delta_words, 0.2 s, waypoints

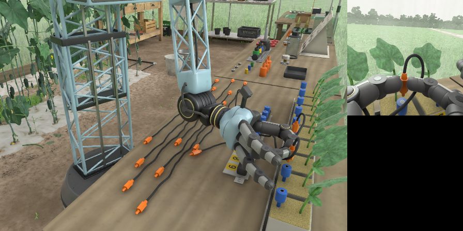R 257 340 502, 69 6 -72, -73 0 -69, 5, tips 0 -17 158, 30 95 176, 0 12 161, -30 95 176. Base. Camera 495, 0 45 89, 100 -1 0

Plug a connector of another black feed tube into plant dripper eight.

R down 6 away 1 close 5t500520486i500500500m500468476r500500500 B500500500
